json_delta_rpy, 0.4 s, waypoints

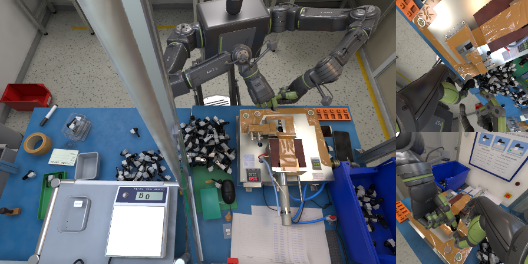R 422 31 277, 2 43 -90, 99 10 7, 41, tips 15 9 117, 15 85 118, 6 44 75, -10 40 66, -22 40 59. L 414 51 250, -19 -89 -41, 1 -42 91, 0, tips 15 -38 124, 16 -56 126, 6 -44 68, -10 -42 60, -21 -40 55. Base. Camera 813 -325 1014, -41 7 -91, 24 97 -3

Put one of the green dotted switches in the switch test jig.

{"right": {"position": {"x": 2.0, "y": 5.1, "z": -0.9}, "rotation": {"roll": -0.1, "pitch": 0.0, "yaw": 0.0}, "thumb": {"thumb_x": -0.3, "thumb_y": -0.1, "thumb_z": 0.2}, "index": {"index_x": 0.0, "index_y": -0.6, "index_z": -0.1}, "middle": {"middle_x": 0.0, "middle_y": -0.8, "middle_z": -0.5}, "ring": {"ring_x": 0.0, "ring_y": -0.7, "ring_z": -0.5}, "little": {"little_x": 0.3, "little_y": 0.1, "little_z": -0.5}}, "left": {"position": {"x": 2.3, "y": 5.2, "z": -1.2}, "rotation": {"roll": -0.2, "pitch": 0.2, "yaw": 0.1}, "thumb": {"thumb_x": 0.6, "thumb_y": -4.6, "thumb_z": -1.4}, "index": {"index_x": 1.1, "index_y": 5.0, "index_z": -2.0}, "middle": {"middle_x": 0.0, "middle_y": 0.1, "middle_z": 0.0}, "ring": {"ring_x": -0.1, "ring_y": 0.0, "ring_z": -0.1}, "little": {"little_x": 0.0, "little_y": 0.0, "little_z": -0.3}}, "base": {"forward": 0.2, "left": 0.3, "turn_left": 0.0}}
